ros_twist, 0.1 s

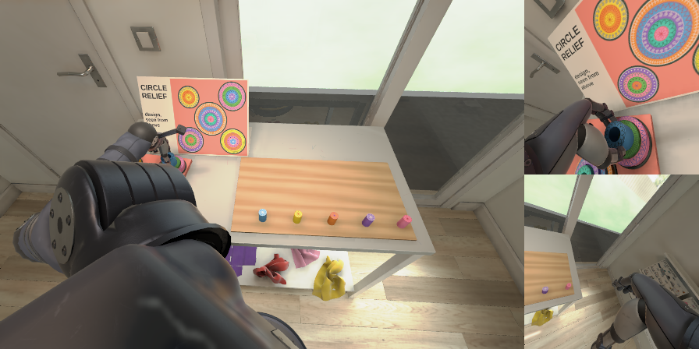R 499 -100 450, 0 0 -100, 100 0 0, 96, tips 15 -12 123, 21 106 124, 4 106 125, -13 107 122, -28 104 102. L 211 723 86, -1 -1 -100, -34 -94 1, 42, tips 16 -17 124, 25 -74 125, 6 -74 125, -10 -43 56, -22 -42 51. Base. Head 49 52. Camera 99 57 712, 40 47 -79, 75 -66 0

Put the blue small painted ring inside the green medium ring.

right_twist: {linear: {x: 0.000, y: 0.000, z: 0.000}, angular: {x: 0.00, y: 0.00, z: 0.00}}
right_gripper: {position: 0.096}
right_thumb: {thumb_x: 0.000, thumb_y: 0.000, thumb_z: 0.000}
right_index: {index_x: 0.000, index_y: 0.000, index_z: 0.000}
right_middle: {middle_x: 0.000, middle_y: 0.000, middle_z: 0.000}
right_ring: {ring_x: 0.000, ring_y: 0.000, ring_z: 0.000}
right_little: {little_x: 0.000, little_y: 0.000, little_z: 0.000}
left_twist: {linear: {x: -0.001, y: 0.002, z: -0.019}, angular: {x: 0.03, y: 0.02, z: 0.67}}
left_gripper: {position: 0.027}
left_thumb: {thumb_x: 0.000, thumb_y: 0.000, thumb_z: 0.000}
left_index: {index_x: 0.000, index_y: 0.000, index_z: 0.000}
left_middle: {middle_x: 0.000, middle_y: 0.000, middle_z: 0.000}
left_ring: {ring_x: 0.000, ring_y: 0.000, ring_z: 0.000}
left_little: {little_x: 0.000, little_y: 0.000, little_z: 0.000}
cmd_vel: {linear: {x: 0.000, y: 0.000}, angular: {z: 0.00}}
head: {pan: 0.00, tilt: 0.00}
